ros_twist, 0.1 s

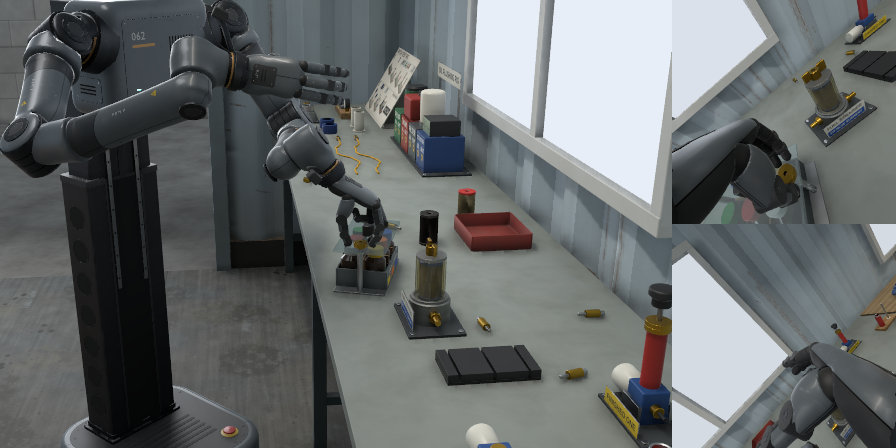R 614 -67 473, -8 97 -22, 100 7 -7, 96, tips 17 -13 122, 29 106 123, 6 107 125, -18 107 121. L 608 81 121, 0 -1 -100, -71 -71 1, 33, tips 17 -22 124, 26 -71 125, 6 -71 124, -13 -40 66. Base. Camera 1547 -1156 692, -59 73 -33, 78 63 0

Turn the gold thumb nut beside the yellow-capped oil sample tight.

right_twist: {linear: {x: 0.000, y: 0.000, z: 0.000}, angular: {x: 0.00, y: 0.00, z: 0.00}}
right_gripper: {position: 0.096}
right_thumb: {thumb_x: 0.000, thumb_y: 0.000, thumb_z: 0.000}
right_index: {index_x: 0.000, index_y: 0.000, index_z: 0.000}
right_middle: {middle_x: 0.000, middle_y: 0.000, middle_z: 0.000}
right_ring: {ring_x: 0.000, ring_y: 0.000, ring_z: 0.000}
left_twist: {linear: {x: 0.000, y: 0.000, z: 0.000}, angular: {x: 0.00, y: 0.00, z: 0.00}}
left_gripper: {position: 0.033}
left_thumb: {thumb_x: 0.000, thumb_y: 0.000, thumb_z: 0.000}
left_index: {index_x: 0.000, index_y: 0.000, index_z: 0.000}
left_middle: {middle_x: 0.000, middle_y: 0.000, middle_z: 0.000}
left_ring: {ring_x: 0.000, ring_y: 0.000, ring_z: 0.000}
cmd_vel: {linear: {x: 0.000, y: 0.000}, angular: {z: 0.00}}
